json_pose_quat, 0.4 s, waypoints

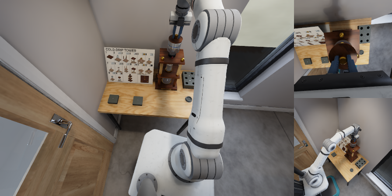R 700 183 448, 0 0 -100, 19 -98 0, 23. Camera -11 169 844, 50 14 -85, 27 -96 0
{"arm": {"position": [0.700, 0.183, 0.448], "rotation": [0.001, -0.995, -0.096, -0.001], "gripper": 0.023}}

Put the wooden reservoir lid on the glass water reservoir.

{"arm": {"position": [0.700, 0.183, 0.437], "gripper": 0.019}}
